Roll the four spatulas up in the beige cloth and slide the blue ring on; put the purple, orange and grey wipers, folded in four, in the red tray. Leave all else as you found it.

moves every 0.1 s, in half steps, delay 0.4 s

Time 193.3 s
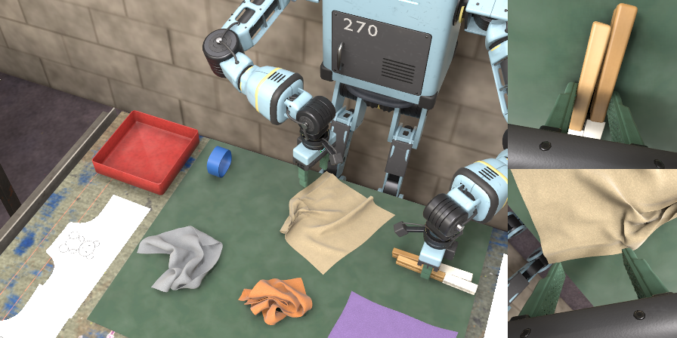C549 R532813513500600500432500426068e477755568 L596828452500600500543500590035e655771502

hold
R500500500500500500496
hold
R500500500500500500496
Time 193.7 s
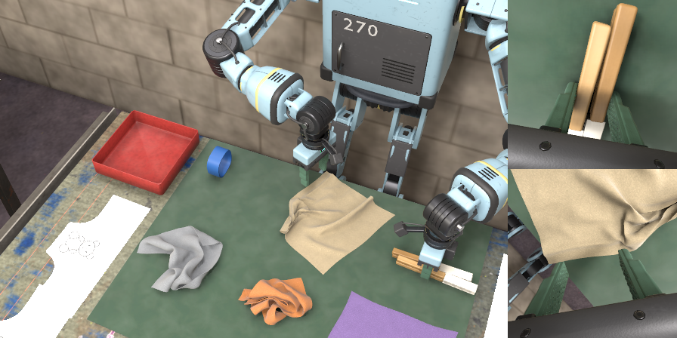C549 R532813513500600500432500426060e477755568 L596828452500600500543500590035e655771502

hold
R500500500500500500496
hold
R499500499500500500496
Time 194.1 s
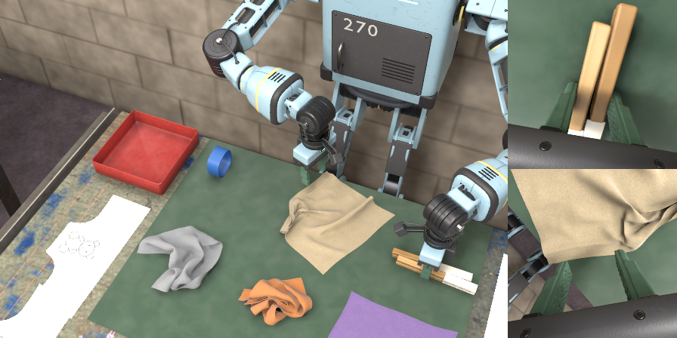C549 R532813513500600500432500426052e477755568 L596828452500600500543500590035e655771502

hold
hold
hold
hold
